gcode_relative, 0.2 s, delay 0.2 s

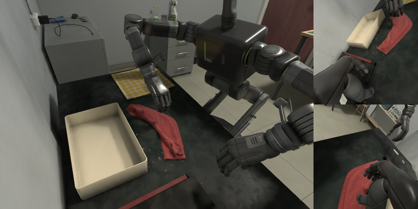R 486 13 84, 1 0 -100, -7 100 0, 50, tips 15 14 124, 21 79 125, 4 80 125, -13 80 122, -28 82 109. L 521 404 133, 0 0 -100, -71 71 0, 40, tips 15 -19 125, 21 -74 125, 4 -74 125, -13 -75 122, -28 -77 109. Base. Camera 887 510 592, -47 -62 -62, -80 60 1

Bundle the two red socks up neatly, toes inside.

T1 G91 G1 X0.1 Y0.1 Z-3.5 A0.0 B0.0 C0.0 S50.8
T2 G91 G1 X0.0 Y0.0 Z0.0 A0.0 B0.0 C0.0 S40.4
